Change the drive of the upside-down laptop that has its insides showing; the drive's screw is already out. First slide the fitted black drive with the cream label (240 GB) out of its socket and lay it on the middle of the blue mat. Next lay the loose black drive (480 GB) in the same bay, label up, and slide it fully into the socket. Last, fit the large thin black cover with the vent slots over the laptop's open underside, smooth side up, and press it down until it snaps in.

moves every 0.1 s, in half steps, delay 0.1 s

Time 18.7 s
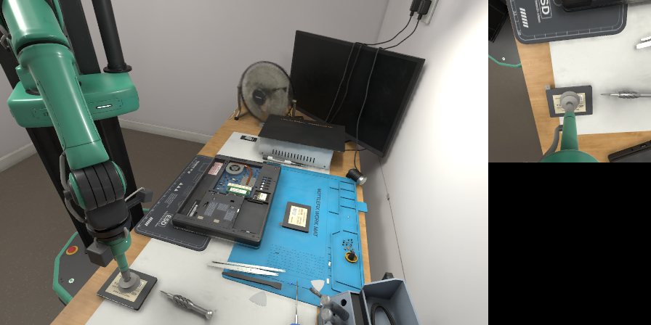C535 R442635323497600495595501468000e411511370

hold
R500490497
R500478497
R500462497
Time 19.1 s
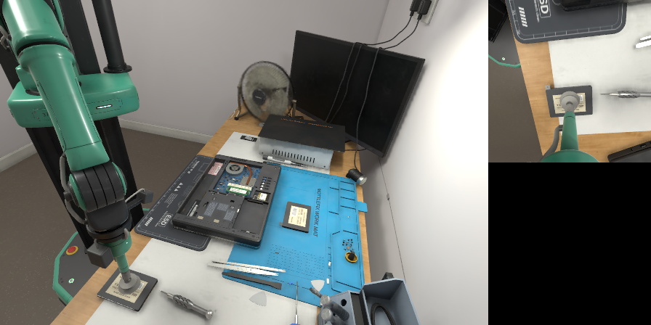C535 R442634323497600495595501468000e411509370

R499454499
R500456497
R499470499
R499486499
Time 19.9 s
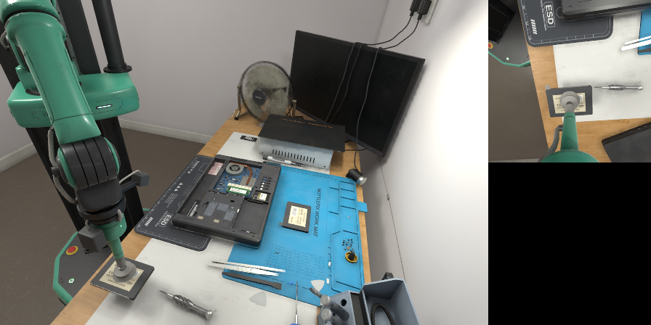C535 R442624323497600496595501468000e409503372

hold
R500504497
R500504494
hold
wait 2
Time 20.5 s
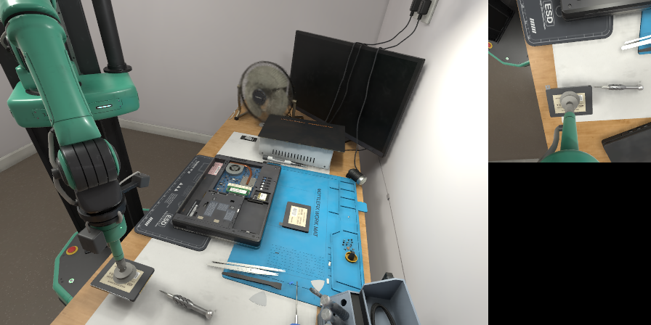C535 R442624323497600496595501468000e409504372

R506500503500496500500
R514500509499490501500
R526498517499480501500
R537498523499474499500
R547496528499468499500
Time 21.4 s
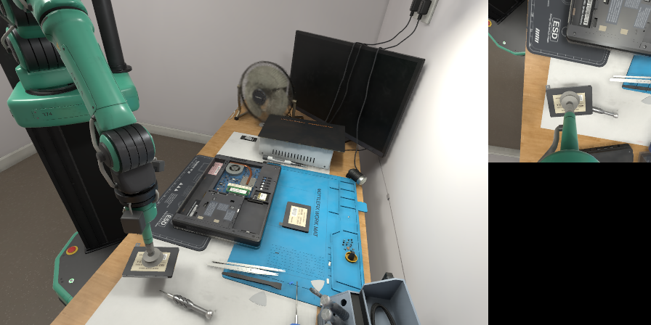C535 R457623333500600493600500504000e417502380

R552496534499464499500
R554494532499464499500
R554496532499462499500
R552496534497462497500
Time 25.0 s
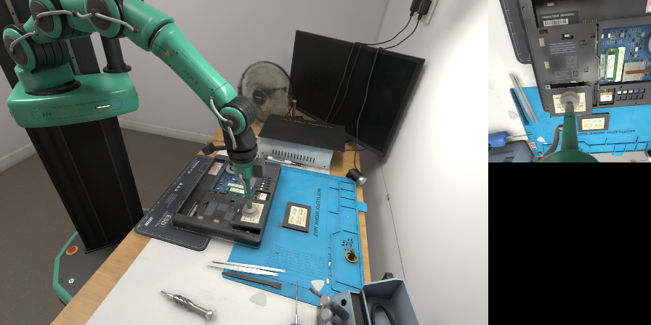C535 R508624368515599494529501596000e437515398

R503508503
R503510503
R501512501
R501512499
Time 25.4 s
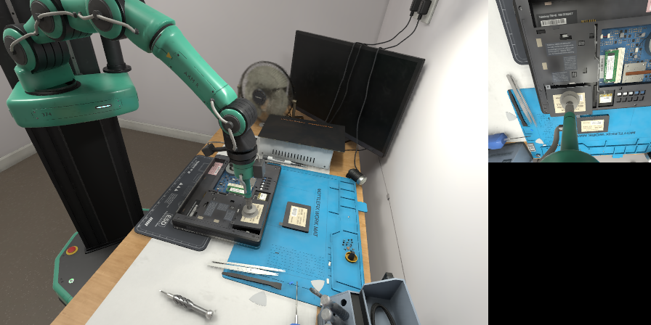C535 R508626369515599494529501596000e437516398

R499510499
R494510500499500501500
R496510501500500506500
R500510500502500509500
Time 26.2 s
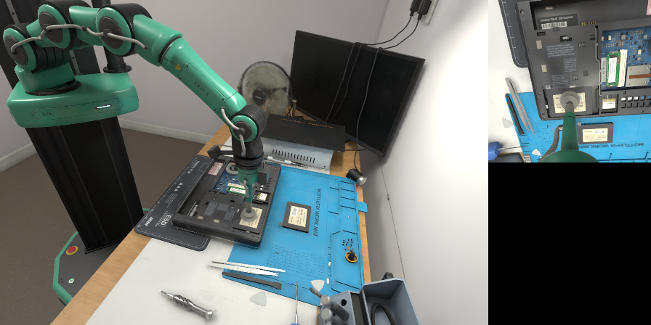C535 R507629369504600496529502596000e440524398

R507516510
R505520514
R505522517
R506524519
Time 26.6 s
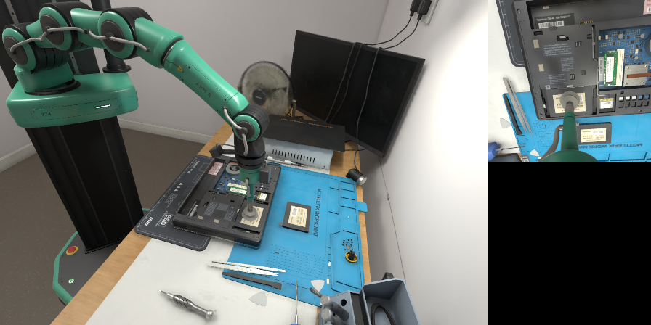C535 R508629370505600496529502596000e441525399

R506526519
R506528522
R506528522
hold
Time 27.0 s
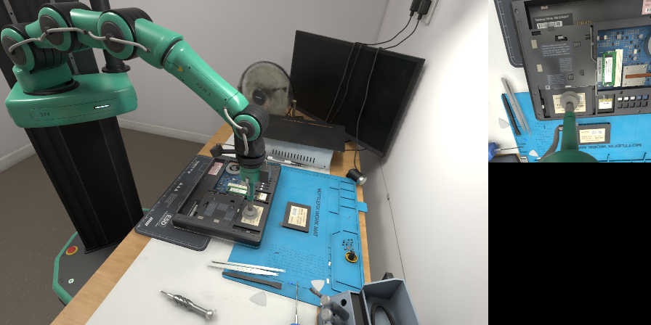C535 R508629371505600496529502596000e441525399

R505522512
R501516504
R503514503
R501514501
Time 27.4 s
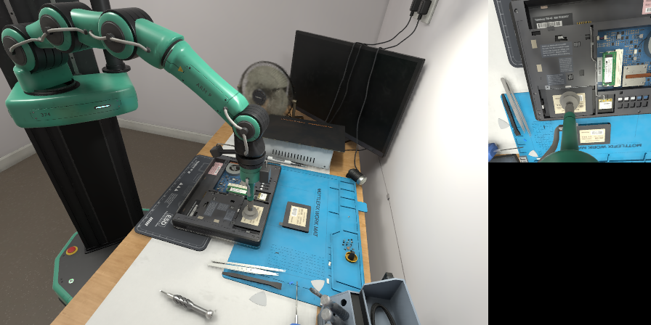C535 R508630371505600496529502596000e441525399

hold
R501514504
R501514501
R501512501501500501530
R501508499500500500500
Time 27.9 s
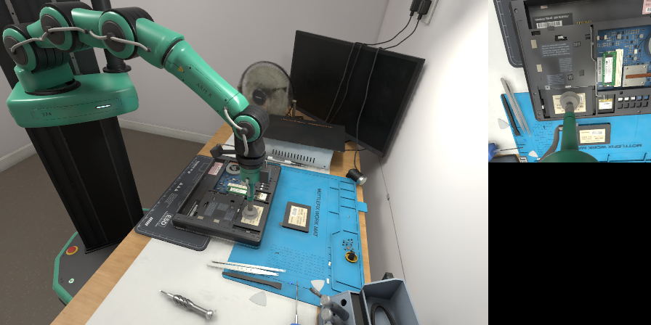C535 R508630371505600497529502596000e441525398

R503502497
R503496497
R500486500
R496480501
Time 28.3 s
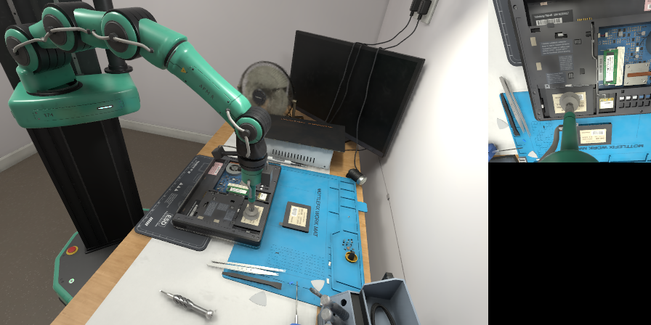C535 R509630370504600497529502596040e440523399

R497472503
R500454508
R506436522501502499500
R515434549503506497500
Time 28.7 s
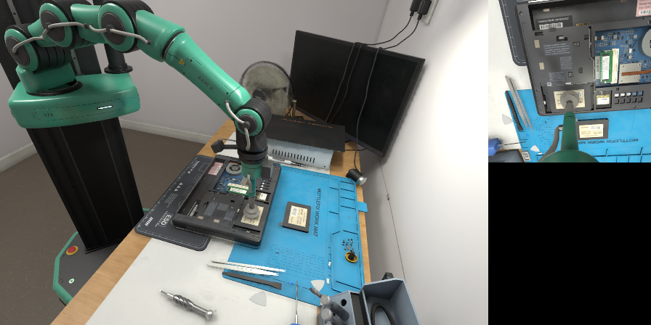C535 R509623371505600497529502596040e439517400

R521444573504508496500
R526450588505508493500
R528452591505510493500
R527456592506510495500
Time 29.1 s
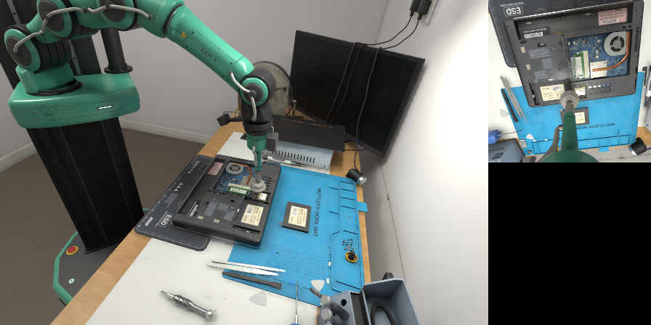C535 R514611387509600499535498594040e438509408

R528462593506510495500
R529466595506510495500
R529472598506510495500
R531478596506510492500
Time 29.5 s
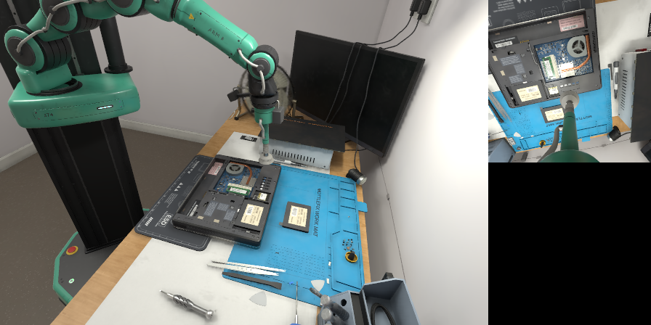C535 R521603407512599502542493591040e439506418

R531486599506512492500
R531494599506512492500
R531500599506510495500
R531502599507510493500
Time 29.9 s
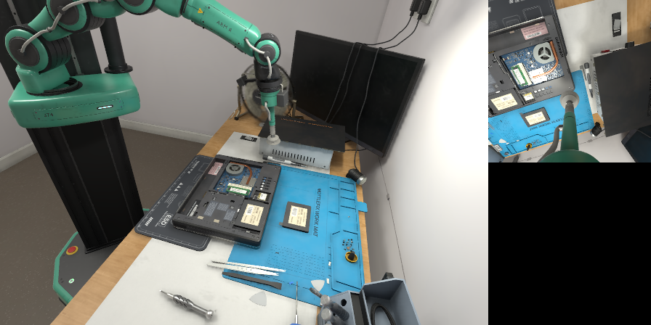C535 R528601428518598505548487587040e441508427

R531502599506510492500
R528500591506510492500
R525500578506508495500
R517500555504506496500
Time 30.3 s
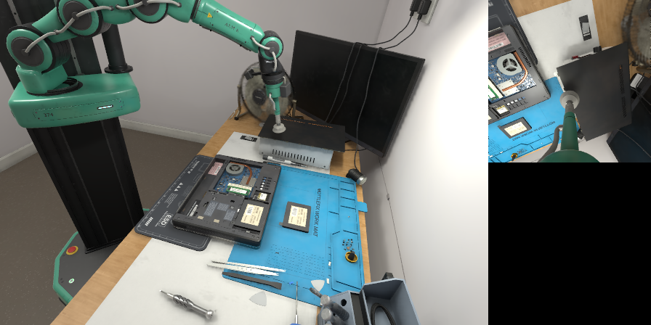C535 R534602448523597507554481582040e443514436

R510498534502504496500
R504498516
hold
hold
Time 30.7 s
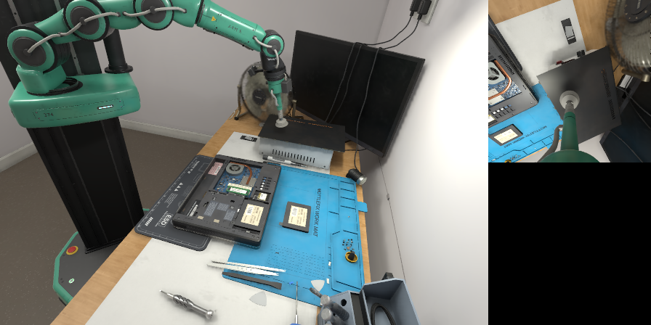C535 R537602455525597507556480581040e443516438

hold
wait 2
R496498498
R493496498
hold
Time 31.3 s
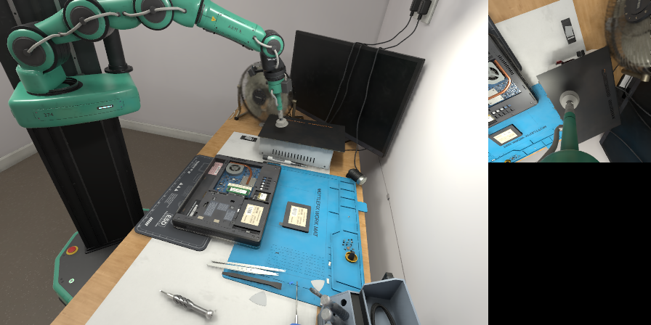C535 R537602455525597508556479581040e443515438

R494498500
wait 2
R497500500
R497508500
R497520503
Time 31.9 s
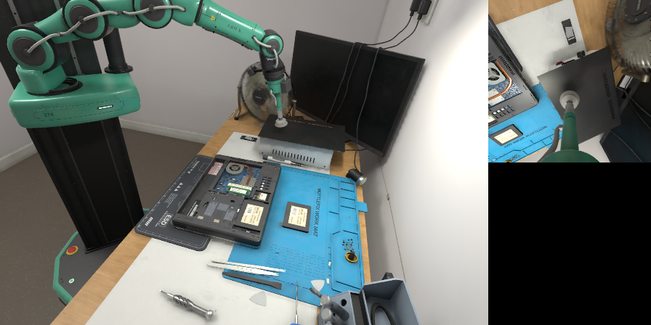C535 R536602455525597508556479581040e443515438

R497530503
R498532504
R497528503
R499522501
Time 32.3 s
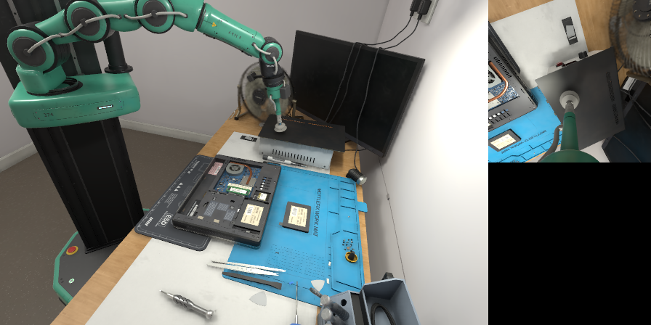C535 R536608456525597508556479581040e444519439

R501516501
R504512502
R504512502
R503512500
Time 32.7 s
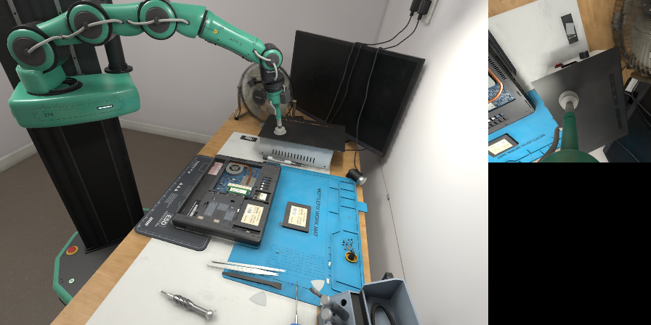C535 R537612456525597508556479581040e445523439

hold
R499502499
hold
hold
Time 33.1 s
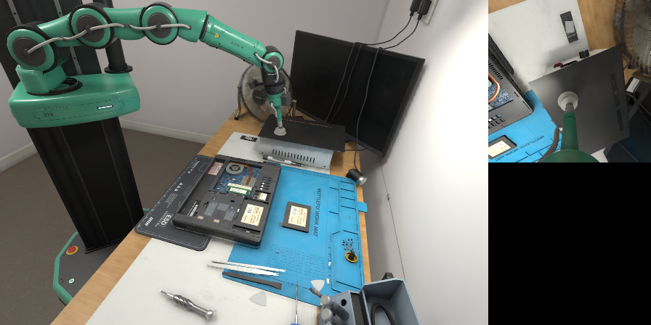C535 R538613456525597508556479581040e445524439

R497500500501500499460
hold
hold
hold
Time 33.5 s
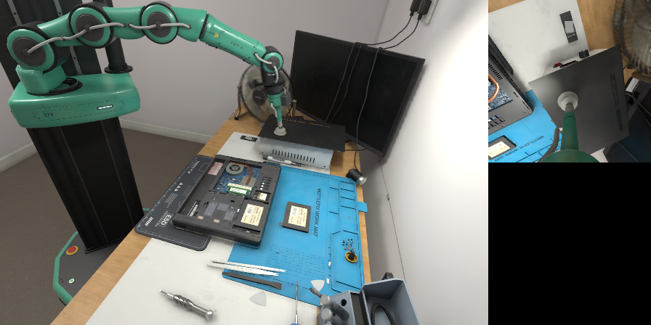C535 R538613456525596508555479581000e445524439

hold
hold
R506502500
hold
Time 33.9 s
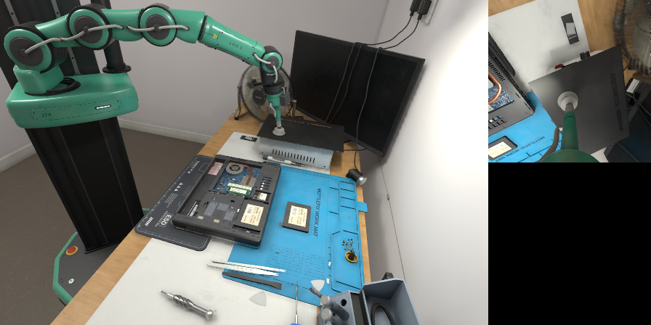C535 R537613456524597508555479581000e445525439

R504498499
R504490499
R504480499
R501470499
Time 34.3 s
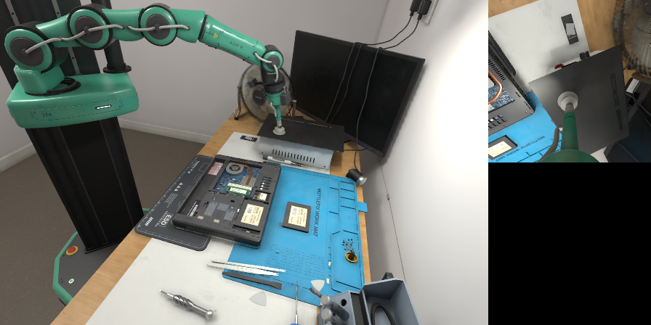C535 R537611456524597509556479581000e445525439

R500468500
R500474500
R501484499499500496500
hold
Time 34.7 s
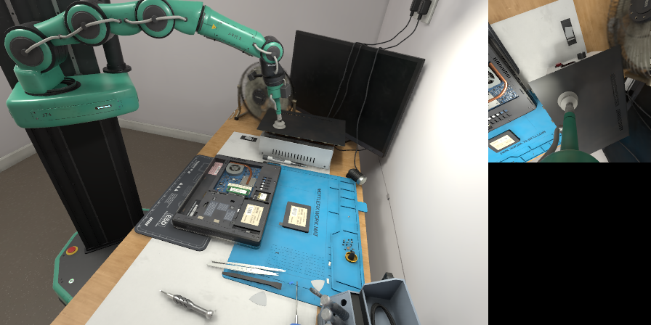C535 R536605456524597508555479581000e444520439

R504500499499502496500
hold
R504500502
hold
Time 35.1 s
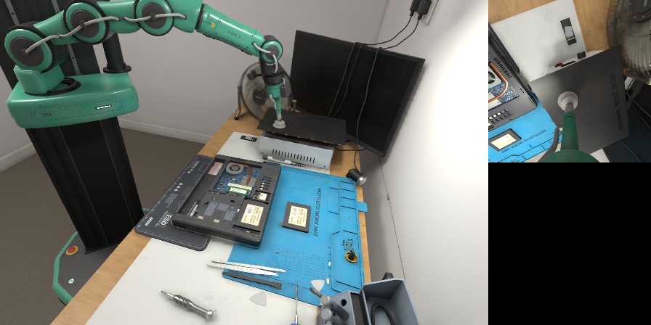C535 R536605456525597508556479580000e444519439

R500500497499502496500
R496500493499506496500
R488500484500514497500
R476500473499522499500
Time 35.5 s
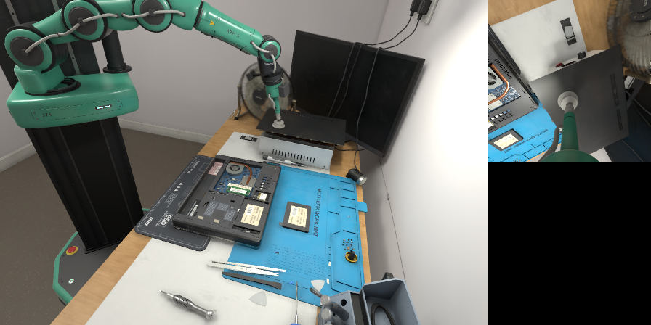C535 R535605455525597507560479577000e443516439

R465498464499530499500
R459498461499534499500
R458500460499536499500
R461502460499536499500
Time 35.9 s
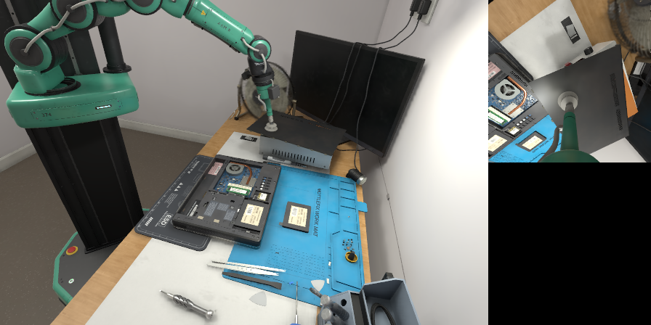C535 R526605447526597501576479561000e438505437

R465502462497536500500
R471500462497536500500
R475500463497536500500
R478500464496536498500
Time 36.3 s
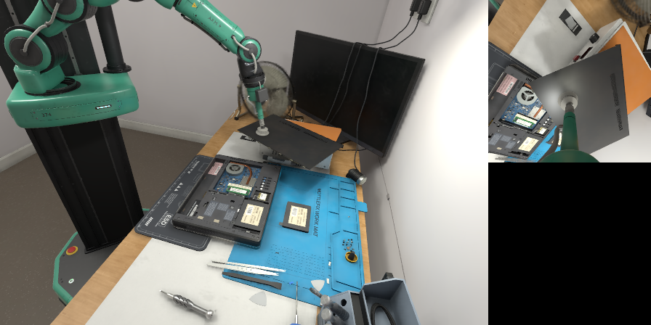C535 R519605439524597494590480539000e435500435

R476502465496538498500
R479502465496538498500
R479502465497536500500
R479502465497536500500
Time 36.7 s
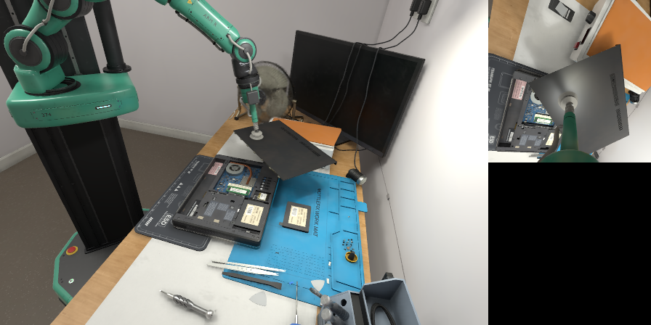C535 R514605432521597487597481513000e433497434

R479502465496536498500
R478502464494536500500
R476502465496536501500
R478502466496536501500
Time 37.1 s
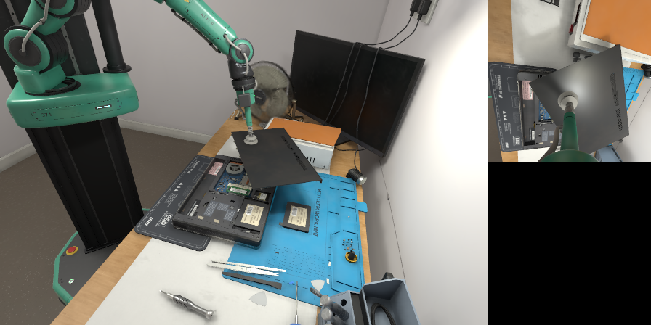C535 R508606424516597482597481487000e432496432

R479500465496536501500
R479500465494536500500
R479504465494536500500
R478512466496536501500
